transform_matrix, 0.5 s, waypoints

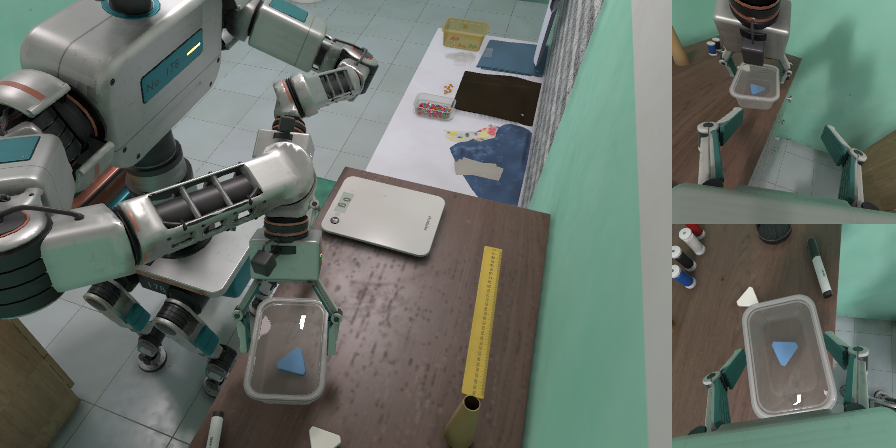R 575 -391 57, 16 -49 -86, -95 -31 0, 119. L 461 -218 101, 15 -88 -44, -99 -17 1, 122. Camera 795 -730 751, -25 63 -73, 93 35 -2
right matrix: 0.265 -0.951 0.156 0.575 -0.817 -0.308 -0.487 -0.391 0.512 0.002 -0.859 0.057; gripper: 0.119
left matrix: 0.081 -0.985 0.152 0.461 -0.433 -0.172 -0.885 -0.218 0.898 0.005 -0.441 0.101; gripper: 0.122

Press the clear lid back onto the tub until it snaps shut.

right matrix: 0.269 -0.951 0.153 0.574 -0.822 -0.309 -0.479 -0.392 0.502 0.003 -0.865 0.071; gripper: 0.108
left matrix: 0.079 -0.985 0.153 0.461 -0.433 -0.172 -0.885 -0.219 0.898 0.003 -0.440 0.102
